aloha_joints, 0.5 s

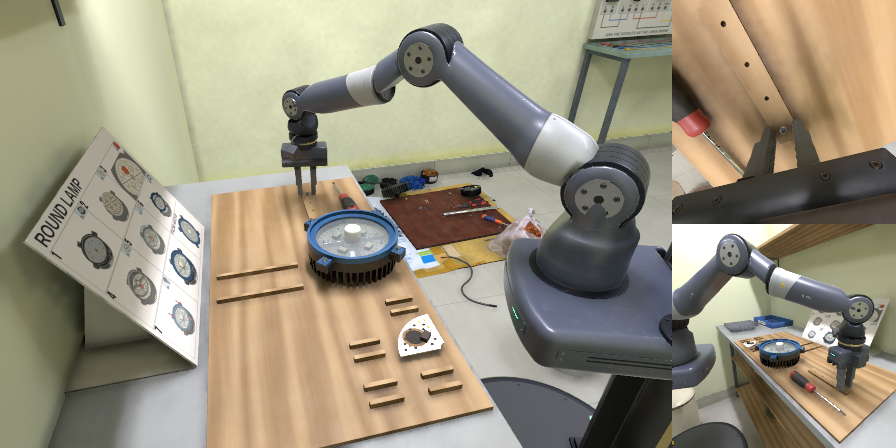R joints 27 67 41 0 72 52, 628 -282 32, 0 1 -100, 98 20 0, 23. Torso joints 501. Camera 384 696 545, 15 -84 -52, -99 -16 -2
[0.463, 1.164, 0.717, 0.006, 1.263, 0.906, 0.21, 0.501]

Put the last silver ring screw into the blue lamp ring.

[0.462, 1.166, 0.714, 0.006, 1.266, 0.906, 0.00, 0.501]
